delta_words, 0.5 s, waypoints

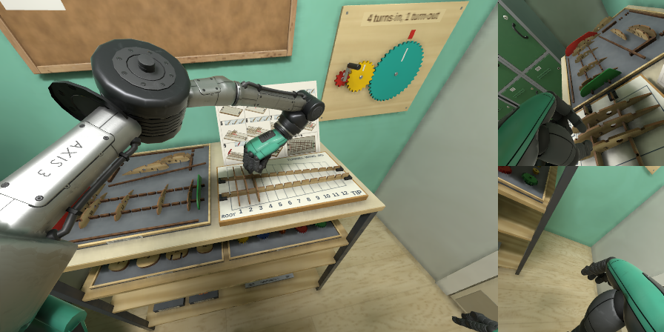R 479 569 21, 0 100 0, 26 0 96, 96, tips 15 -12 123, 21 106 124, 4 106 125, -13 107 122, -28 104 102. L 5 322 381, -12 99 -2, 96 12 27, 4, tips 15 -33 124, 16 -60 125, 6 -44 74, -10 -40 66, -21 -39 60. Base. Head 15 30. Camera 1281, -3 63 78, 100 4 0

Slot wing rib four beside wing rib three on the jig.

R right 0 tipaway 0t500500500i500500500r500500500 L left 147 away 48 cw 32 tipright 1 close 1t500500500i500500500m500500500r500500500l500500500 B500500500
